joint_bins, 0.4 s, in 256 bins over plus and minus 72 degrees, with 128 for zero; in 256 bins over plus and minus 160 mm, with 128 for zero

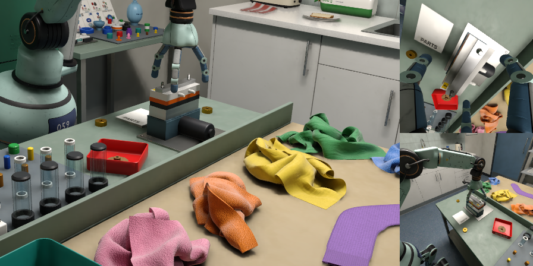R joints 18 24 71 3 74 -8, 527 -165 152, 0 0 -100, 98 -19 1, 138, tips 0 -78 147, 66 38 148, -67 38 148. Torso joints 148. Base. Camera 1167 -1484 570, -37 86 -36, 91 42 6

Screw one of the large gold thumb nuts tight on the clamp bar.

126 127 129 127 127 123 241 128 136 128 122 125 128 134 125 128 128 128 128 128
